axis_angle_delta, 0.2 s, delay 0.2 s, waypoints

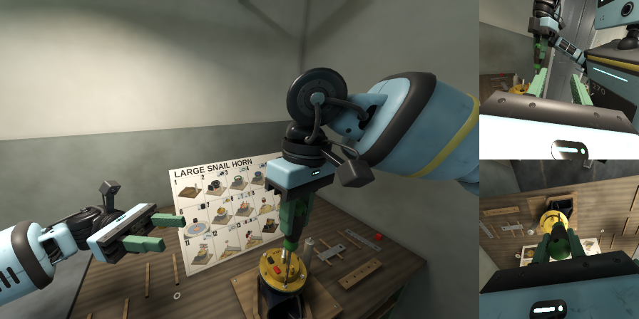R 466 -98 259, 0 1 -100, -52 85 0, 32. L 455 124 248, -30 -93 20, -95 30 0, 46. Base. Camera 219 0 469, 94 0 -34, 0 -100 0

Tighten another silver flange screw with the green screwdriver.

right position: 0.0 0.0 -1.0; rotation: -0.01 0.01 -1.00 17.0; gripper: 0.0
left position: 0.1 0.0 0.1; rotation: -0.13 -0.96 -0.24 0.4
base: 0.0 0.0 0.0
